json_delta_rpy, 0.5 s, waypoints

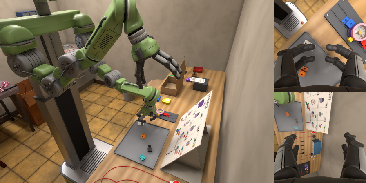R 693 -94 487, 41 11 -90, 90 8 42, 126, tips 18 -74 147, 18 74 147, -18 74 147, -18 -74 147. L 535 129 51, -23 22 -95, 69 72 0, 26, tips 18 21 131, 18 -21 130, -18 -21 131, -18 21 130. Base. Camera 866 -565 748, -41 74 -53, 89 46 -5

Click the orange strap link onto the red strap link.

{"right": {"position": {"x": 0.8, "y": -0.6, "z": -0.6}, "rotation": {"roll": 0.0, "pitch": 0.1, "yaw": 0.0}}, "left": {"position": {"x": 15.0, "y": -85.2, "z": -16.5}, "rotation": {"roll": -2.0, "pitch": -1.9, "yaw": -27.0}, "grip": 0.20, "thumb": {"thumb_x": 0.0, "thumb_y": -0.3, "thumb_z": 0.0}, "index": {"index_x": 0.0, "index_y": -0.1, "index_z": -0.1}, "middle": {"middle_x": 0.0, "middle_y": -0.3, "middle_z": 0.2}, "ring": {"ring_x": 0.0, "ring_y": 0.1, "ring_z": 0.0}}}
